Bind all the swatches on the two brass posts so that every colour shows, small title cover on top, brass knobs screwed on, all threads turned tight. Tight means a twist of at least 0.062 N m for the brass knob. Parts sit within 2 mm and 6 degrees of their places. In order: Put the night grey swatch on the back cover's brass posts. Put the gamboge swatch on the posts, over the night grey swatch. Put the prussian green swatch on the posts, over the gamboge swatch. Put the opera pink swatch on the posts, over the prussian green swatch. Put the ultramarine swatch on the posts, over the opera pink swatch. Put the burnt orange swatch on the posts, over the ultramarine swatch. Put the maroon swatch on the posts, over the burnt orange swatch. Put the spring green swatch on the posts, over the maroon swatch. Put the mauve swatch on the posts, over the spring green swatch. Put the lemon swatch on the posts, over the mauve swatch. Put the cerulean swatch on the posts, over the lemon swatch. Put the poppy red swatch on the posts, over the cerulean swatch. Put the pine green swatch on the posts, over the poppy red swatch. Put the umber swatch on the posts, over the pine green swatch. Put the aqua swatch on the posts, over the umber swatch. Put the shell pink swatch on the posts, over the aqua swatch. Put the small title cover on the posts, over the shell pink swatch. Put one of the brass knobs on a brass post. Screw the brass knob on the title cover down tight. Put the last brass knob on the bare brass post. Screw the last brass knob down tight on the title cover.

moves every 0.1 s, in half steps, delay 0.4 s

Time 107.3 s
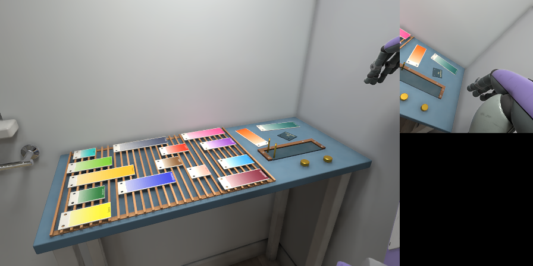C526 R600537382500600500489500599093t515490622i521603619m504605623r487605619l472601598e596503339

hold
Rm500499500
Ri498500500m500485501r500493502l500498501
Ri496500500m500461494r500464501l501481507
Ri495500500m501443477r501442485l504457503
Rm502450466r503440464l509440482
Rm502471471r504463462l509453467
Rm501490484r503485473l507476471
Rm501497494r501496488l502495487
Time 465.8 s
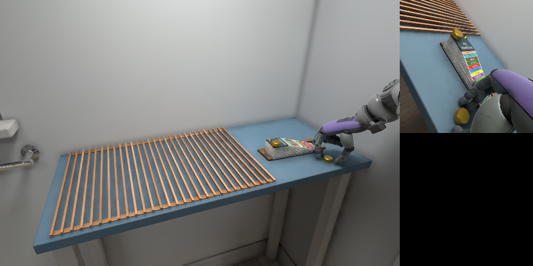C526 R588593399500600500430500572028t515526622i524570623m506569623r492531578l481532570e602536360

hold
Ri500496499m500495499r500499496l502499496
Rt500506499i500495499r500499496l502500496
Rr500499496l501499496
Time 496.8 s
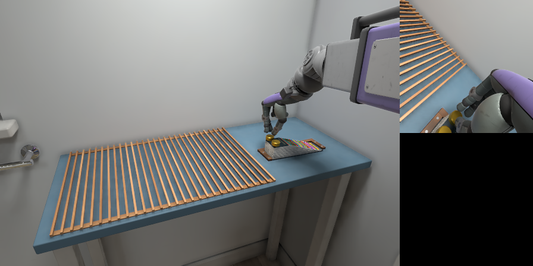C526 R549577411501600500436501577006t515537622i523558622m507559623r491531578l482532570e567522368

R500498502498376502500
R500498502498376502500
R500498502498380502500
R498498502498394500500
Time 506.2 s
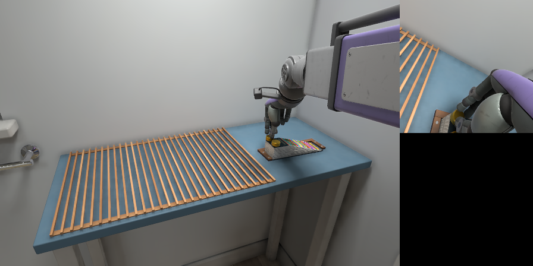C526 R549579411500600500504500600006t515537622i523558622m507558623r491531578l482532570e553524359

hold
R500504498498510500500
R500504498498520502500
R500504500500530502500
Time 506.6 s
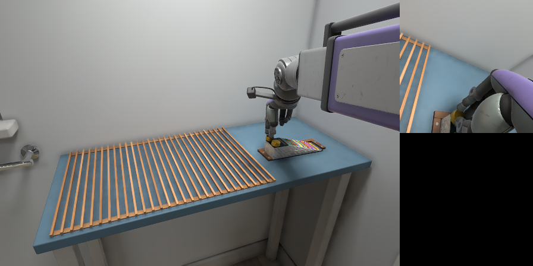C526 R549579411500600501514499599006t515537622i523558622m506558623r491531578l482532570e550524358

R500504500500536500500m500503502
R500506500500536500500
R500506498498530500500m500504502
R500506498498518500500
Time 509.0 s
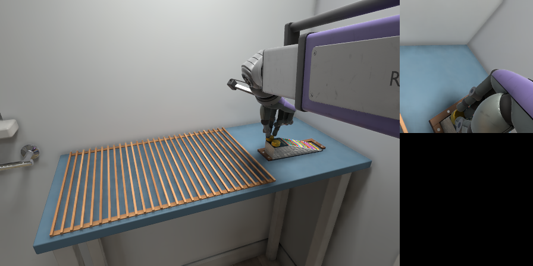C526 R548579411501600500570500571006t515537622i523558622m506559623r491531578l482532570e536524364

hold
Rt500499500i500501500m500499499
R502498498502488500500t500496500i500504500m500504499
R504498501500470500500t500492500i500507501m500508500
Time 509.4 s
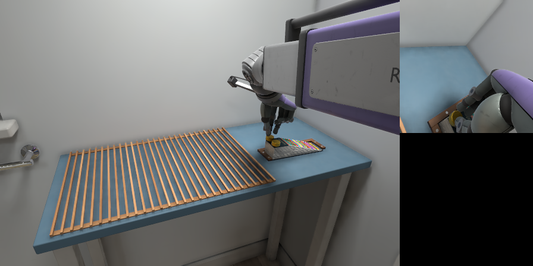C526 R548577411500600500570500571007t515537622i523558622m506560624r491531578l482532570e536522364

R504498501500456500500t500491500i500509501m500509500
R504500501500452500500
R502500498502464500500
R502498498502482500500
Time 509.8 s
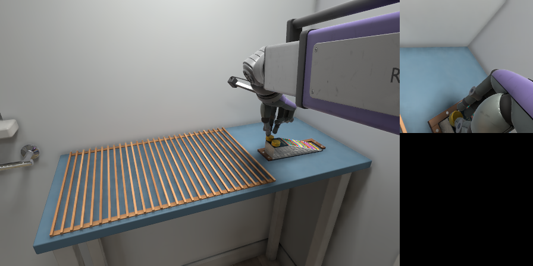C526 R548577411500600500566500575011t515535622i523561623m507561623r491531578l482532570e536522364

R500500498
R500506500
R500512498500500502500
R500516498
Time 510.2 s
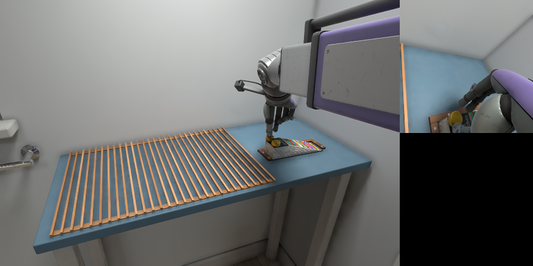C526 R549578411501600500543500590026t515527622i523568623m507568623r491531578l482532570e543522360

R500516498
R500514500
R500508500
hold
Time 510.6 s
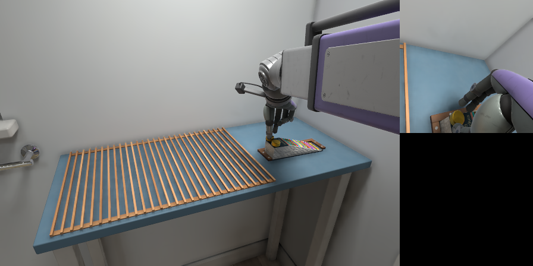C526 R549579411500600500543500590026t515527622i523568623m507568623r491531578l482532570e543524360

R502500498
hold
hold
Rt500502500i500496500m500498500
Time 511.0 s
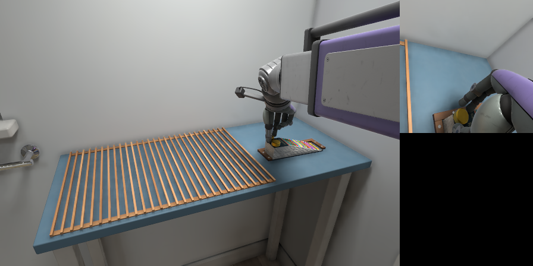C526 R549582411500600500543500590026t515527622i523568623m507568623r491531578l482532570e543526360

Rt500505500i500493499m500495500
Ri500492499
Rt500502500m500495500
Ri500500499m500499500
Rt501507498i499498500m500498499r500500498l501500499
Rt502513496i499495499m499496498r500499496l501499497
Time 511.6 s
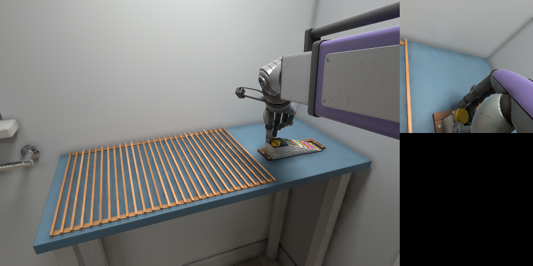C526 R549582411500600500543500590020t515529622i523564623m507565623r491531578l482532570e543526360

Rt502514496i499493499m499495498r500499496l502499496
Rt501510497i499494499m500496498r500499496l502499496
Rt501510497i499493498m500495498r500499496l502500496
Ri499494499r500499496l501499496
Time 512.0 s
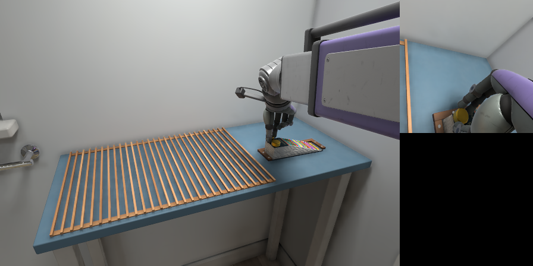C526 R549582411500600500543500590018t515531622i523564623m506563623r491531577l482532569e543526360

Rr500499496l501499496
R500498498r500499496l501499496
Rr500499496
R500500498500506500500r500499496l500501498
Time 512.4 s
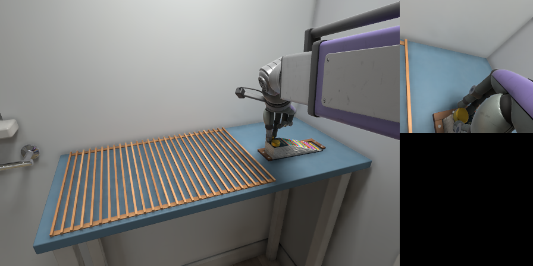C526 R549582411500600500543500590017t515531622i524563623m506563622r492530573l484531563e543526360

R500500500500514500500r500499496
R500500500500526500500
R500500500500536500500m500496499r500500497l500501499
R500500500500544500500
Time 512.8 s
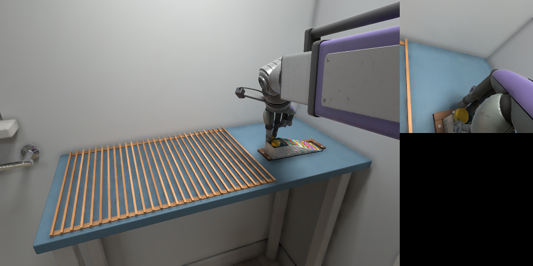C526 R549582411500600500544500590017t514531622i524563623m506563622r492528569l484530559e543526360

R500500500500546500500t502513496i499493498m500494498r500500497
R500500500500542500500t502514495i499492498r500501498
R500500500498536500500t503515495m500493497r500501498
R500500500498524500500r500501498
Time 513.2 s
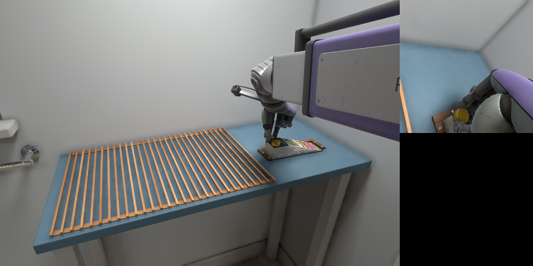C526 R549582411500600500563500578017t514531622i524563623m506563623r492528566l483531557e538526363

hold
hold
R500500498500502500500
R500500498500510500500
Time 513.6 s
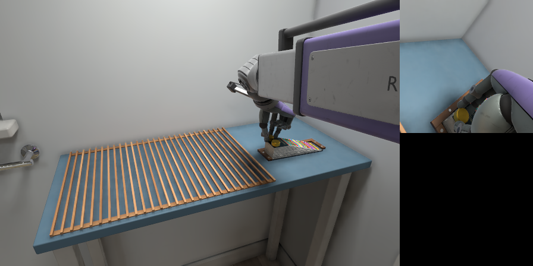C526 R549582411500600500579500562016t514531622i524563623m506563623r492529565l483531557e534526366

R500500500500520500500
R500500500500532500500
R500500500500540500500
R500500500500546500500
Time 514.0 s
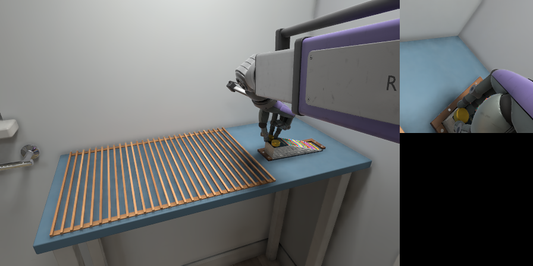C526 R549582411500600500581500559016t514531622i524563623m507563622r492529564l483531557e533526368

R500500500500544500500
R500500500500538500500
R500500500500530500500
R500500500500518500500
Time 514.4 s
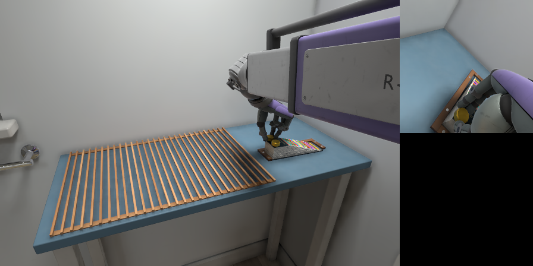C526 R549582411500600500593500536016t514531622i524563623m507563622r492529564l483531557e529527374

hold
hold
R502500500498510500500
R502500500500518500500
